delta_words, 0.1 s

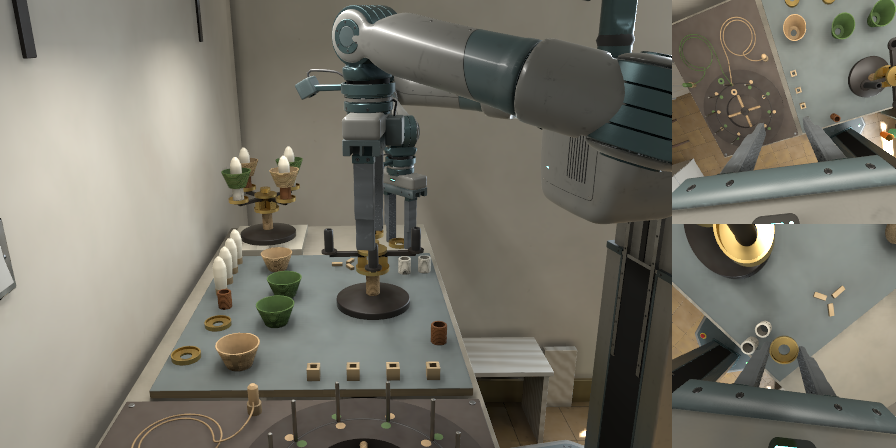R 137 485 1327, 0 100 0, -60 0 80, 51. L 39 269 775, 0 100 0, 20 0 98, 70. Base. Camera 564, -1 31 95, 100 3 0

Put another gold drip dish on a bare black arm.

R right 2 up 49 near 50 cw 7 close 10 L down 1 near 1 tipaway 0 B500500500
